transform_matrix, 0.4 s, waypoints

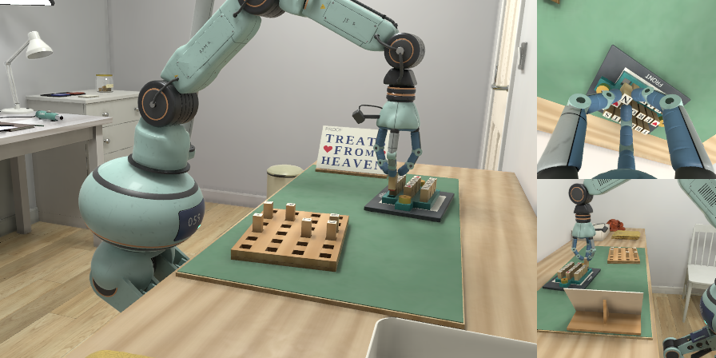R 552 -59 96, 0 -1 -100, 6 100 -1, 17, tips 0 -17 145, 15 8 146, -15 8 146. Base. Camera 652 -1195 345, -31 92 -24, 94 33 3
matrix: -0.998 0.061 -0.003 0.552 0.061 0.998 -0.005 -0.059 0.003 -0.005 -1.000 0.096; gripper: 0.017; thumb: 0.000 -0.017 0.145; index: 0.015 0.008 0.146; middle: -0.015 0.008 0.146
base: 0.000 0.000 0.000

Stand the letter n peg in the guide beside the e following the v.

matrix: -0.998 0.062 -0.002 0.552 0.062 0.998 -0.005 -0.059 0.002 -0.005 -1.000 0.074; gripper: 0.014; thumb: 0.000 -0.016 0.145; index: 0.013 0.007 0.145; middle: -0.012 0.008 0.145
